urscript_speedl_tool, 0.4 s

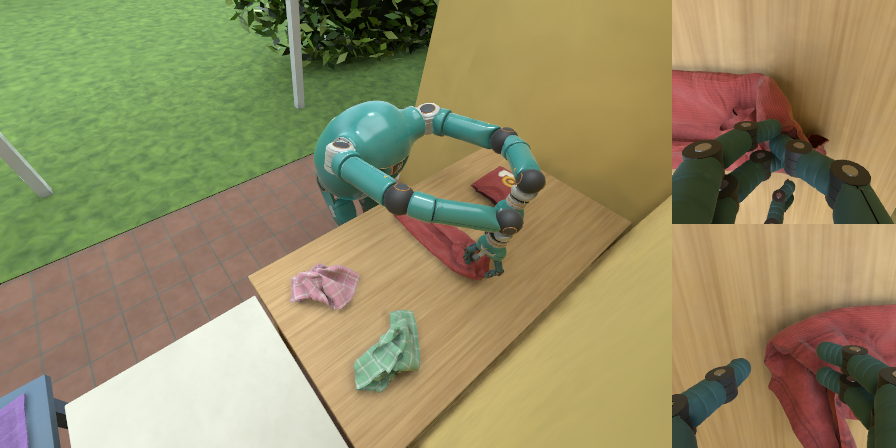R 494 878 567, 4 100 2, -58 0 81, 53, tips 0 -36 145, 12 34 147, -12 34 147. L 557 842 670, -10 99 -8, 58 -1 -81, 0, tips 0 -3 143, 12 -10 147, -12 2 144. Base. Camera 1763, 2 76 65, 100 -2 0

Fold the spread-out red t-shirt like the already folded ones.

speedl(in_tool([-0.003, -0.031, 0.039, -0.01, 0.08, 0.00]), a=5) # right
rq_move(148) # right
set_thumb([0.000, 0.000, 0.000]) # right
set_index([0.000, 0.000, 0.000]) # right
set_middle([0.000, 0.000, 0.000]) # right
speedl(in_tool([0.000, 0.000, 0.000, 0.00, 0.00, 0.00]), a=5) # left
rq_move(254) # left
set_thumb([0.000, 0.000, 0.000]) # left
set_index([0.000, 0.000, 0.000]) # left
set_middle([0.000, 0.000, 0.000]) # left
set_base([0.000, 0.000, 0.000])
